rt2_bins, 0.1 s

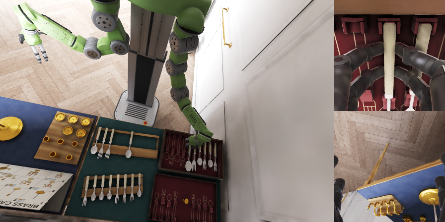R 188 -619 260, 8 -30 -95, 49 84 -23, 126, tips 18 -74 147, 18 74 147, -18 74 147, -18 -74 147. L 421 482 29, 1 0 -100, -5 100 0, 8, tips 19 12 147, 18 -12 146, -18 -12 146, -18 12 146. Base. Camera 767 127 1100, -46 11 -88, -20 95 22

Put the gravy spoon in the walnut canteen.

0 128 128 128 128 128 128 0 128 128 128 128 128 128 128 128 128 128 128 128 128 128 128 128 128 128 255 128 132 130 128 122 130 128 123 130 128 132 129 128 128 128
